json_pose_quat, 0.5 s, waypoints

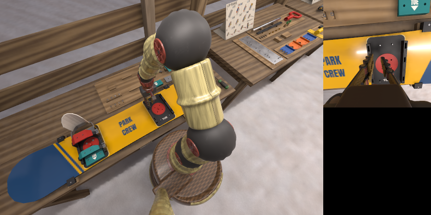R 445 -57 95, 1 -1 -100, -12 -99 1, 24. Base. Camera 26 152 867, 39 -28 -88, -59 -81 0
{"arm": {"position": [0.445, -0.057, 0.095], "rotation": [0.004, 0.998, -0.059, 0.003], "gripper": 0.024}, "base": [0.000, 0.000, 0.000]}

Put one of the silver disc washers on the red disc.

{"arm": {"position": [0.599, 0.059, 0.092], "rotation": [0.000, 0.999, -0.046, 0.004]}}
